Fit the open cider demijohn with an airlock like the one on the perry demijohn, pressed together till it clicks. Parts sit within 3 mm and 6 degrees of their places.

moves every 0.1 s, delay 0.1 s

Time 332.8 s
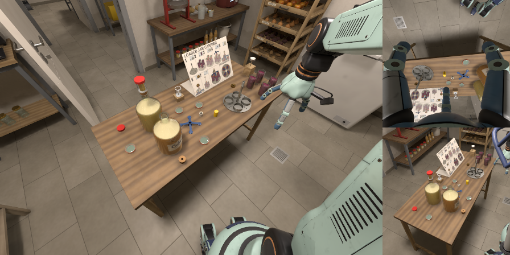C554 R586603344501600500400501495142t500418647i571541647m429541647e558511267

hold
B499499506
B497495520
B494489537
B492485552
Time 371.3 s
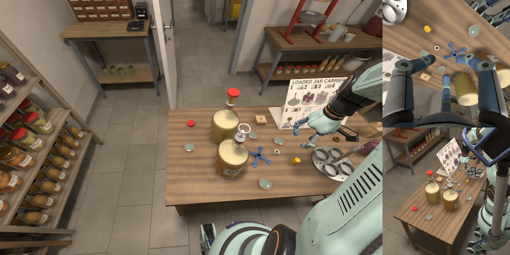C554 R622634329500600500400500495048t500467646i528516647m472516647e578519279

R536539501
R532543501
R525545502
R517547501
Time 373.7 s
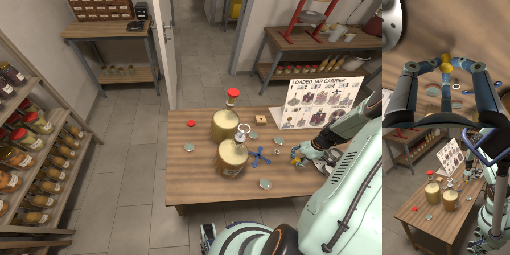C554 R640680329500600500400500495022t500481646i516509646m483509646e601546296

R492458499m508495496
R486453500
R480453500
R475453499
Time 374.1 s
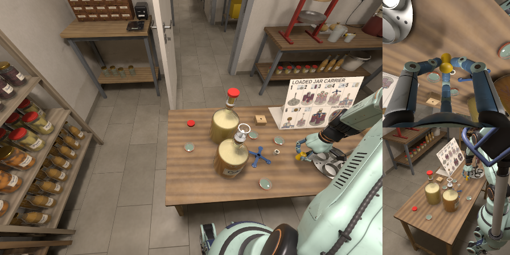C554 R636661329500600500400500495022t500481646i516509646m483509646e591532289

R471455498
R467458499
R466460499
R464461499
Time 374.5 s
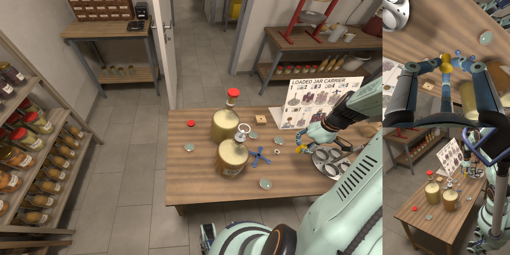C554 R623642329500600500400500495021t500481646i516509646m483509646e577520279

R462462499
R462464499
R462464499
R461464499
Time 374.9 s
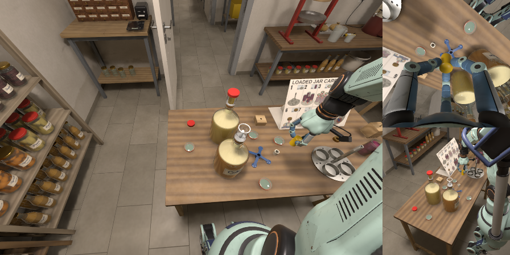C554 R606625329501600500400501495021t500481646i516509646m483509646e564512268

R460464499
R460467499
R458467499
R457468499
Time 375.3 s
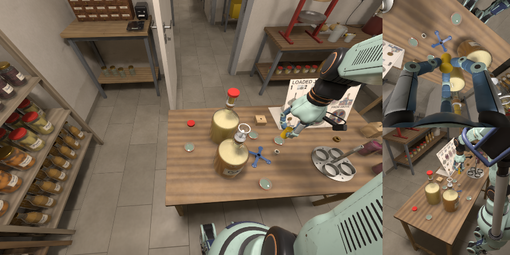C554 R588609328501600500400501495021t500481646i516509646m483509646e555507256

R456469499
R455472499
R454474499
R453479499
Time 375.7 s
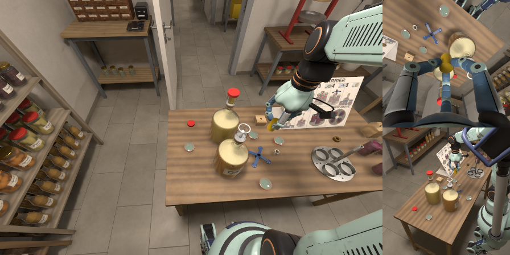C554 R569596328501600500400501495022t500481646i516509646m483509646e552506246

R454484499
R463490500500500500500
R476497500i492495496
R488500500
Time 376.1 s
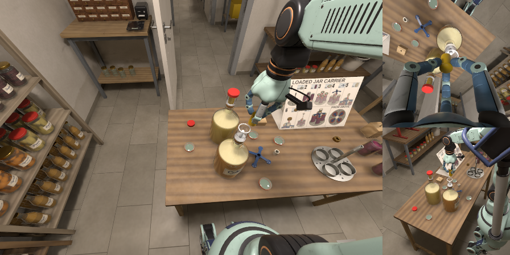C554 R551590328501600501400501495022t500481646i516509646m483509646e552506243

R496500500
hold
R500500501500500501500
hold
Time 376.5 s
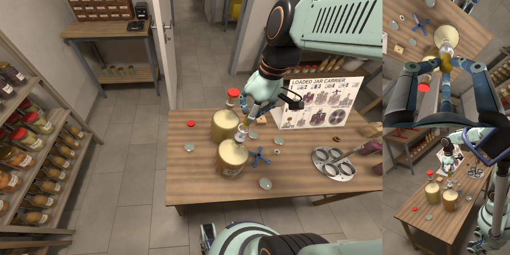C554 R549590328501600500400501495021t500481646i516509646m483509646e552506243

R500502500
R499507500
R499512500500500499500
R500514500
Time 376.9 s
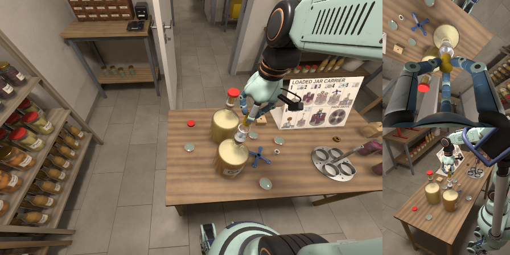C554 R549592328500600500400500496021t500481646i516509646m483509646e552506244

R500513500
R500512499
R500512500
R500513500
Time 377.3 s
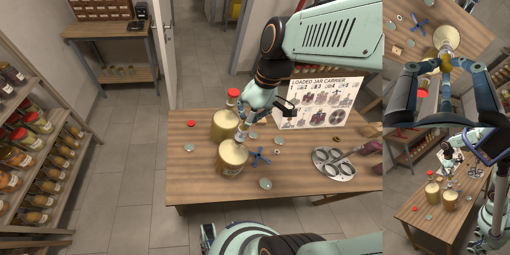C554 R549598328501600500400501495021t500481646i516509646m483509646e552506246

R500512500
R500511500
R500509500
R500505500
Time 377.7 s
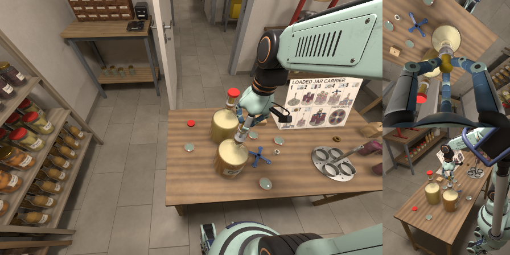C554 R549603328501600500400501495021t500481646i516509646m483509646e552506248

hold
hold
Rt500505498i494497498m505496498
Rt500502499i498499499m502499499
Rt500499500i501501500m499501500
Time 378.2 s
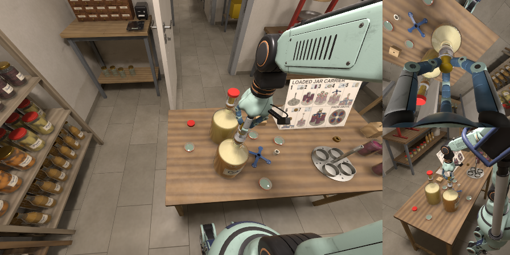C554 R549604328501600500400501495022t500481646i516509646m483509646e552506248

Rt500497500i503501500m497502500
Rt500495500i504502500m496502500
Rt500493500i507504500m494503500
Ri505503500m496503500
